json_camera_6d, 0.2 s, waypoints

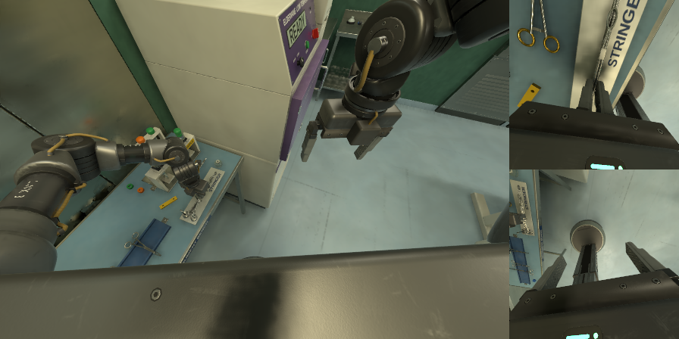R 168 -33 365, 0 55 83, 100 -5 3, 110. L -246 115 773, 0 55 83, 94 29 -19, 8. Camera 1623, 0 -55 -83
{"right": {"position": [0.168, -0.033, 0.365], "rotation": [-0.056, -0.833, 0.551, 0.998, -0.045, 0.033], "gripper": 0.110}, "left": {"position": [-0.246, 0.115, 0.773], "rotation": [0.342, -0.782, 0.521, 0.940, 0.286, -0.187], "gripper": 0.008}}

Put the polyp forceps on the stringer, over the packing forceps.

{"right": {"position": [0.168, -0.033, 0.365], "rotation": [-0.052, -0.833, 0.551, 0.999, -0.042, 0.031], "gripper": 0.110}, "left": {"position": [-0.246, 0.114, 0.772], "rotation": [0.354, -0.779, 0.517, 0.935, 0.296, -0.193], "gripper": 0.025}}
